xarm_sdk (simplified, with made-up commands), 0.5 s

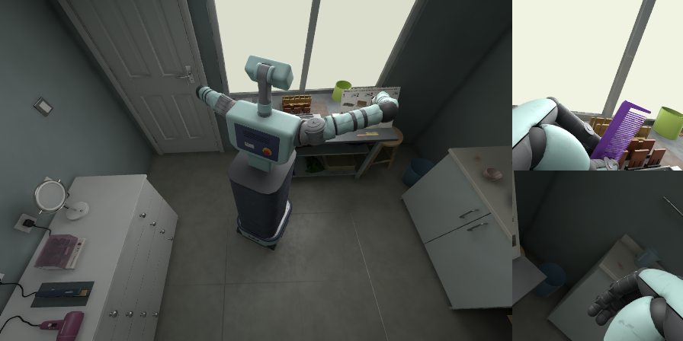R 545 -555 1070, 12 0 -99, 48 -87 6, 30, tips 13 18 104, 17 60 105, 4 61 105. L 448 199 969, 43 -81 -40, -90 -43 -10, 0, tips 13 -31 104, 18 -42 105, 3 -42 106. Base. Camera -684 -330 1996, 49 28 -82, 45 -89 -4
right.set_servo_cartesian([545.0, -554.9, 1070.2, 176.7, -5.9, 29.1])
right.set_gripper_position(319)
right.move_thumb(13.0, 17.8, 104.4)
right.move_index(17.3, 60.4, 105.2)
right.move_middle(3.7, 60.9, 105.5)
left.set_servo_cartesian([447.9, 199.0, 969.3, -165.6, -65.8, -77.5])
left.set_gripper_position(0)
left.move_thumb(13.4, -31.4, 104.1)
left.move_index(17.8, -41.6, 105.3)
left.move_middle(2.8, -42.0, 105.8)
base.move(0.0, 0.0, 0.0)

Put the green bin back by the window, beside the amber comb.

right.set_servo_cartesian([545.1, -554.8, 1070.2, 176.7, -5.9, 29.1])
right.set_gripper_position(320)
right.move_thumb(13.0, 17.2, 104.4)
right.move_index(16.7, 60.6, 105.3)
right.move_middle(4.4, 61.0, 105.7)
left.set_servo_cartesian([425.4, 216.6, 928.6, -133.5, -46.4, -121.7])
left.move_thumb(14.3, -42.7, 100.1)
left.move_index(17.4, -36.2, 103.7)
left.move_middle(3.3, -38.5, 104.2)
